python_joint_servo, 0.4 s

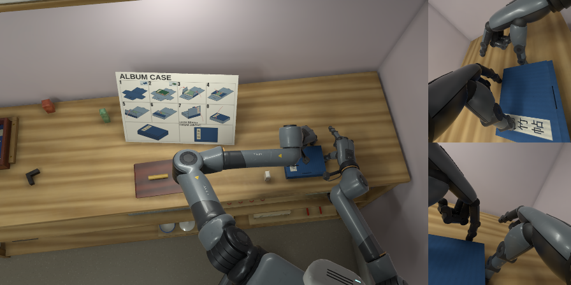R joints 36 17 -53 83 -4 -32 66, 650 116 830, 32 47 -83, 85 25 47, 74, tips 17 -16 120, 29 105 124, 6 43 75, -13 40 67. L joints 41 67 -55 113 51 -56 39, 585 200 820, -8 3 -100, -94 34 9, 57, tips 17 4 123, 28 -96 125, 6 -44 75, -13 -40 67. Torso joints 589. Base. Camera -55 186 2209, 32 20 -93, 53 -85 0
right.servo_j([0.623, 0.291, -0.921, 1.452, -0.061, -0.550, 1.153])
right.gripper.move(0.074)
right.move_thumb(0.017, -0.016, 0.120)
right.move_index(0.029, 0.105, 0.124)
right.move_middle(0.006, 0.043, 0.075)
right.move_ring(-0.013, 0.040, 0.067)
left.servo_j([0.717, 1.164, -0.966, 1.967, 0.891, -0.978, 0.689])
left.gripper.move(0.057)
left.move_thumb(0.017, 0.004, 0.123)
left.move_index(0.028, -0.096, 0.125)
left.move_middle(0.006, -0.044, 0.075)
left.move_ring(-0.013, -0.040, 0.067)
torso.move(0.589)
base.move(0.000, 0.000, 0.000)

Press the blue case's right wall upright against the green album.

right.servo_j([0.621, 0.291, -0.920, 1.455, -0.062, -0.555, 1.154])
right.gripper.move(0.076)
right.move_thumb(0.018, -0.018, 0.119)
right.move_index(0.029, 0.106, 0.123)
right.move_middle(0.006, 0.044, 0.076)
right.move_ring(-0.013, 0.039, 0.067)
left.servo_j([0.708, 1.161, -0.968, 1.968, 0.869, -0.966, 0.699])
left.gripper.move(0.042)
left.move_thumb(0.018, -0.002, 0.125)
left.move_index(0.028, -0.095, 0.125)
